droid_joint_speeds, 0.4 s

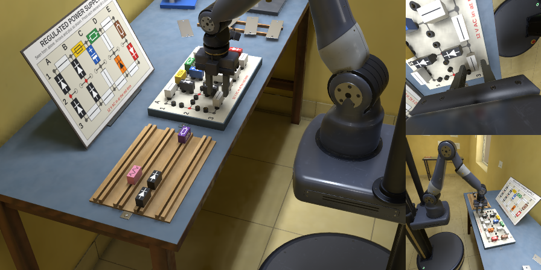R joints 13 32 102 0 46 78, 438 -89 64, -1 0 -100, -100 2 1, 36. Torso joints 520. Base. Camera 6 1090 909, 30 -72 -62, -94 -35 -4

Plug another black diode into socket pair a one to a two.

[-0.37, -0.13, -0.03, 0.00, 0.17, 0.37, 0.68, 0.000, 0.000, 0.000, 0.000]
